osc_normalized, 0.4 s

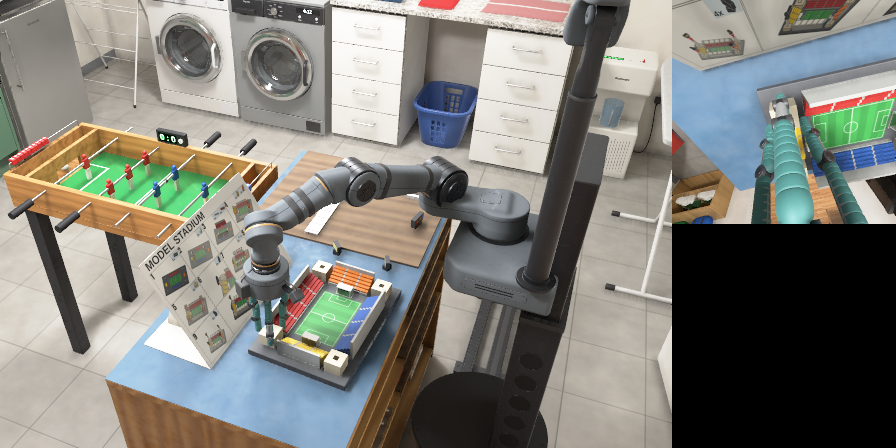R 488 445 63, 0 1 -100, 47 -88 -1, 49. Base. Camera -68 1370 1173, 31 -74 -60, -92 -39 1

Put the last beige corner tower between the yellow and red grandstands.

[0.001, -0.001, -0.057, 0.000, 0.000, 0.000, 0.38, 0.000, 0.000, 0.000]
